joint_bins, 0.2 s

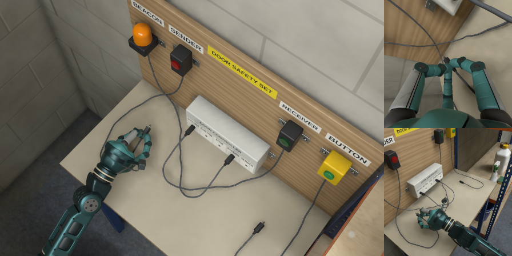R joints -16 0 110 135 1 45, 595 142 74, 90 24 -36, -35 -8 -93, 2, tips 0 2 142, 11 6 150, -11 6 150. Torso joints 589. Camera 343 -395 1363, 26 32 -91, 76 -65 -1

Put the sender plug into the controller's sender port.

130 128 130 125 124 132 29 128 128 128 128 128 128 128 128 128 128
